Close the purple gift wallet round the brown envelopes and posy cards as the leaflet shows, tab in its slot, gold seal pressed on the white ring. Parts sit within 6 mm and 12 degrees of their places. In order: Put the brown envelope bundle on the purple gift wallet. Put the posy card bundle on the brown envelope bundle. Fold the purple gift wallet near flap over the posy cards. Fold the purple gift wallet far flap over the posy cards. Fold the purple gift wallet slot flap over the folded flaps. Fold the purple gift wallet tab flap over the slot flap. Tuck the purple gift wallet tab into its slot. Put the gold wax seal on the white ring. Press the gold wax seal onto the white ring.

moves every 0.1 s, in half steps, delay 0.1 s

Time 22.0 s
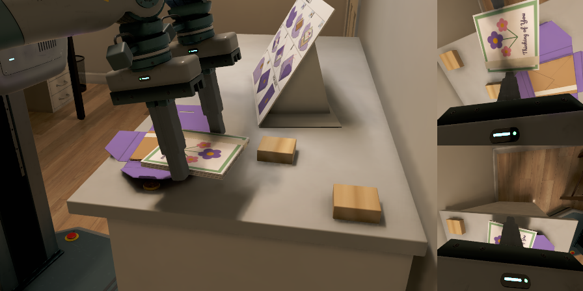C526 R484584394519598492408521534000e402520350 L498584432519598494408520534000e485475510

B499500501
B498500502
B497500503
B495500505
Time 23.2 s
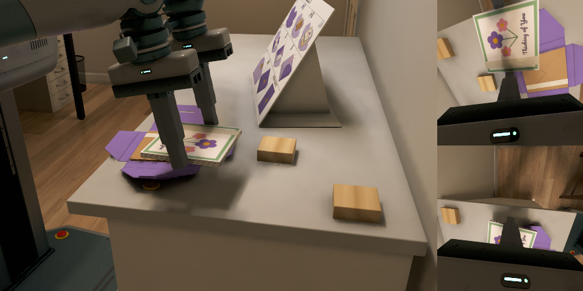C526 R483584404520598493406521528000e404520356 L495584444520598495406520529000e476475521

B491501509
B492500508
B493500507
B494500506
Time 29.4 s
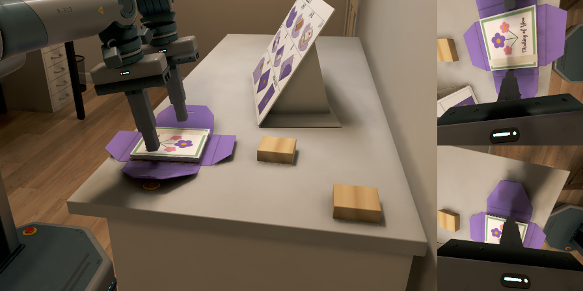C526 R465593439518598503402517513000e403526370 L478594477517598493402517513000e445468539

R372492569525496517500e466506478 L493498461477502524500e559562562
R377500565525498517500e468510479 L495498460477502524500e562572564
R387506559522498518500 L497500466478502522500e560576565
R411514550519498516500 L499498474481502517500e541558545
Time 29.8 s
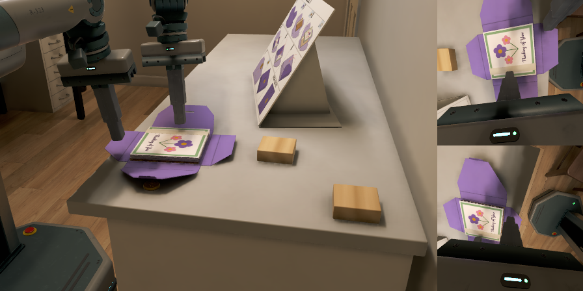C526 R446592449510598516401507514000e397526366 L477594470504598482401506513000e453476547

R435520536515498511500 L497498482486502513500e529544530
R460516521 Le518528517
L498496496495500504500
hold
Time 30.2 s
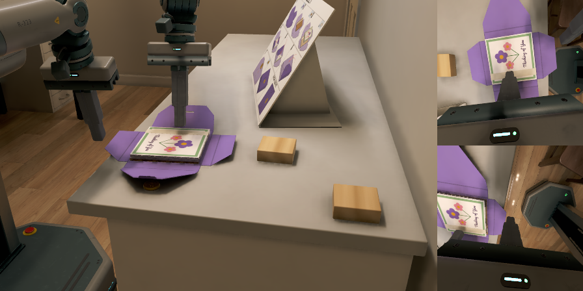C526 R436595455504597523401501513000e394529364 L477594467497597475401500514000e458483553

hold
R498498503
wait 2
R501512505 L498508499
R505526507 L499518495
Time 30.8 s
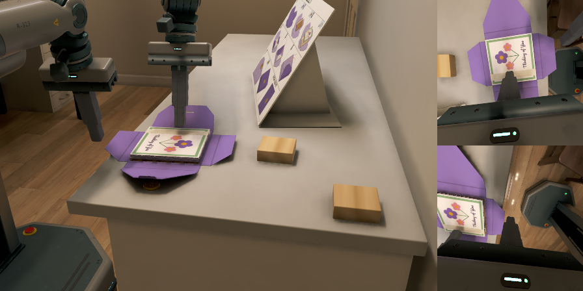C526 R435595455504597524401501513000e394530364 L477594467496596474401500513000e458484554

R505532507 L499524495
R505526503 L500520496
R506516501 L498512499
R509506501500500500500
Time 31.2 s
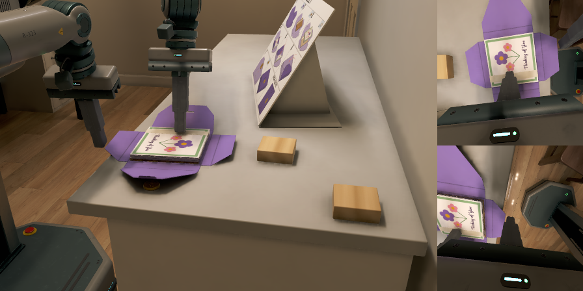C526 R436599456503597524401500513000e395532365 L477597466496597474401500513000e459486553

R511494502
R509484501
R511476502
R513472501
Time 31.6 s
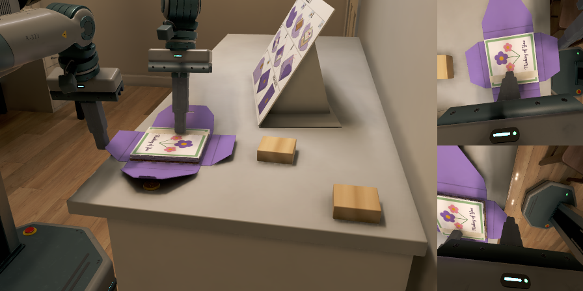C526 R438600456503597524401500513000e396532365 L477597466496597474401500513000e459486552

R519472499
R524472498
R529478498
R532484498
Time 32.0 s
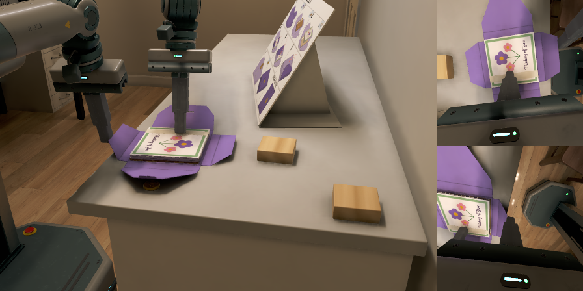C526 R440595455503597524401500513000e397530365 L477597466496597474401500513000e459486552

R532492498
R529496498
R529494498
R529488498
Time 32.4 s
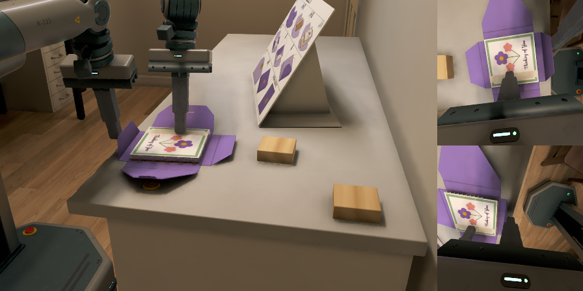C526 R446594454503597524401500513000e399530367 L477597466496597474401500513000e459486552

R533486499
R536486498
R543494497
R546502497
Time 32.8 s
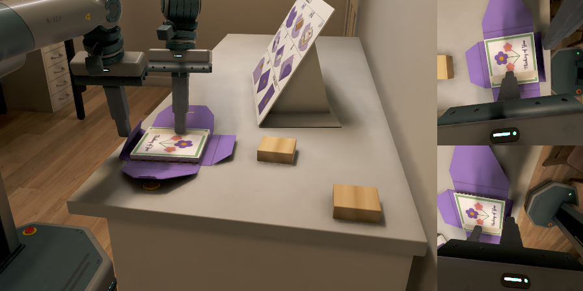C526 R451592454503597524401500513000e401529368 L477597466496597474401500513000e459486552

R543512497e520502514
R536518498
R524522498
R514522499
